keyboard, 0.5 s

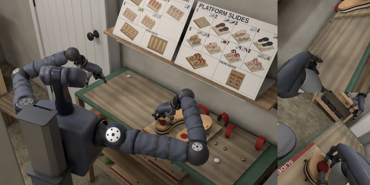R 105 1123 1271, 0 100 0, -86 0 51, 17, tips 17 25 107, 18 68 108, 6 45 64, -10 41 58, -21 41 52. L -248 1070 1546, 0 100 0, -96 0 -29, 63, tips 15 6 124, 15 -100 125, 6 -43 74, -10 -41 66, -22 -39 60. Base. Camera 1991, -1 59 81, 100 1 0

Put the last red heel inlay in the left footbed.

R> f2 thumb 0 -4 2 index -1 7 2
